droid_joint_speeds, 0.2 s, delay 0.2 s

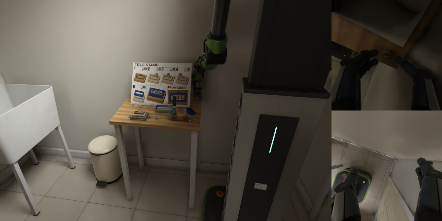R joints 8 7 86 33 -99 49, 547 -222 164, 34 0 -94, 47 -87 17, 126, tips 0 -75 146, 12 74 147, -12 74 147. L joints 15 9 65 -17 -38 -161, 530 372 56, -6 6 -100, 90 44 -3, 36, tips 0 27 146, 12 -26 147, -12 -26 147. Torso joints 816. Base. Camera -856 204 652, 84 25 -48, 26 -96 -3

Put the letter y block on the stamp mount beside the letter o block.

[0.00, 0.00, 0.00, 0.00, 0.00, 0.00, 0.00, 0.000, 0.000, 0.000, 0.000, 0.000, 0.000, 0.000, 0.000, 0.000, 0.02, 0.05, -0.22, 0.08, 0.20, -0.16, 0.75, 0.000, -0.020, -0.005, 0.000, 0.013, -0.005, 0.000, 0.017, -0.005, 0.000, 0.000, 0.000, 0.00]
